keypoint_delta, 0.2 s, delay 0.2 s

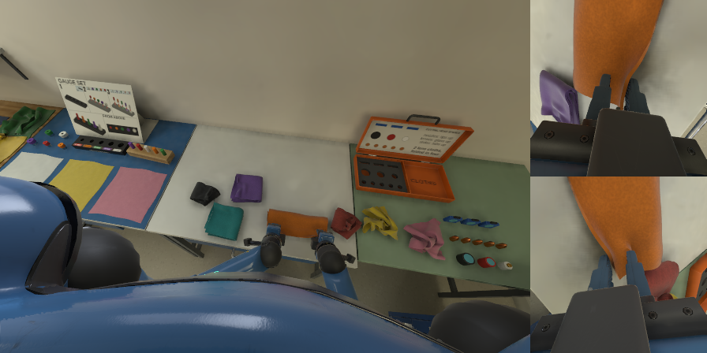R 225 825 227, 10 80 59, 14 -60 79, 22. L 38 824 253, 11 80 59, -14 60 -79, 22. Base. Head 10 58. Camera 1659, 0 85 53, 100 0 0

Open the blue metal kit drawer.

R497478490500505492502500501 L499479488497504494499499501 E501500
